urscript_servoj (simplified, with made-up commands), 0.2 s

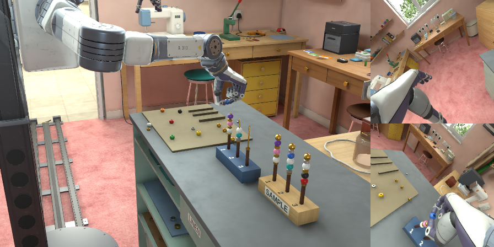R joints 58 83 -67 108 76 -46 12, 518 -401 180, 1 0 -100, 96 28 1, 4, tips 18 33 106, 19 60 108, 6 44 65, -10 42 58, -22 42 52. L joints 79 74 -51 117 69 -96 52, 500 375 385, 0 0 -100, -96 -29 0, 96, tips 15 12 123, 21 -106 124, 4 -106 125, -13 -107 122, -28 -104 102. Torso joints 761. Base. Camera -22 -1452 591, 33 87 -37, 93 -36 0
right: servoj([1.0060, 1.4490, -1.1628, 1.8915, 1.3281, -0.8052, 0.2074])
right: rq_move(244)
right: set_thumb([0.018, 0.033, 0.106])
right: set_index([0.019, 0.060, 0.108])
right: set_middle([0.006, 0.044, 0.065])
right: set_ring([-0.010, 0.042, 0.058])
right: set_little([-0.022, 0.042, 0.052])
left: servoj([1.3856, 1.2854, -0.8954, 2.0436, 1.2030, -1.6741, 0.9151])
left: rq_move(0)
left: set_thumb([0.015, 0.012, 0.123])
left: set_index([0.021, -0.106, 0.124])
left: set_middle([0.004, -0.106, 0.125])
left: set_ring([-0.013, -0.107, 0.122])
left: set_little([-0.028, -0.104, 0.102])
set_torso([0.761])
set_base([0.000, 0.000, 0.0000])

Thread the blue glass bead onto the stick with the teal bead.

right: servoj([1.0149, 1.4964, -1.1297, 1.7666, 1.5216, -0.8180, -0.0302])
right: rq_move(255)
right: set_thumb([0.018, 0.035, 0.105])
right: set_index([0.019, 0.057, 0.106])
right: set_ring([-0.010, 0.041, 0.058])
right: set_little([-0.021, 0.041, 0.053])
left: servoj([1.3860, 1.2845, -0.8959, 2.0431, 1.2023, -1.6749, 0.9148])
set_base([0.000, 0.000, -0.0001])
